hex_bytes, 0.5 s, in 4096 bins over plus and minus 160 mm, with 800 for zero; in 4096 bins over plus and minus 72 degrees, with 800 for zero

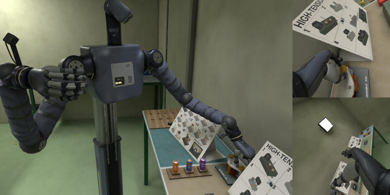R -176 110 517, 94 4 33, 33 1 -94, 96, tips 15 -12 123, 21 106 124, 4 106 125, -13 107 122, -28 104 102. L 471 630 805, 0 100 0, -65 0 76, 27, tips 17 -25 125, 24 -67 125, 6 -67 125, -9 -40 58, -22 -40 53. Base. Camera 711, 0 32 95, 100 0 0

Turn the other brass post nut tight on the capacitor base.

8008008008008008000008008008008008008008008008008008008008008008007FA7FA7FD7F98073C9B8E7F78077F37F38077FE800800800800800800800800800800800800
